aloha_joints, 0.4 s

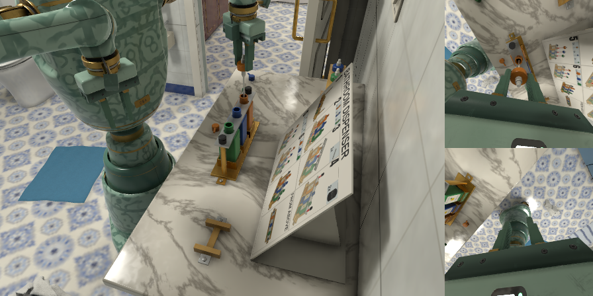R joints 121 52 -102 130 -107 105 -126, 362 -199 221, 0 0 -100, -19 -98 0, 33. L joints 133 31 -119 107 143 -88 165, 449 140 239, 0 1 -100, 97 -25 0, 32. Torso joints 331. Base. Camera 925 -487 638, -50 55 -66, 76 64 -4
[2.323, 0.537, -2.083, 1.862, 2.497, -1.544, 2.888, 0.30, 2.105, 0.912, -1.773, 2.269, -1.875, 1.825, -2.199, 0.30, 0.331, 0.000, 0.000, 0.000]

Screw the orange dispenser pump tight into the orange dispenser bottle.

[2.197, 0.533, -2.123, 1.900, 2.305, -1.410, 2.901, 0.00, 2.106, 0.912, -1.773, 2.270, -1.875, 1.825, -2.199, 0.30, 0.331, 0.000, 0.000, 0.000]
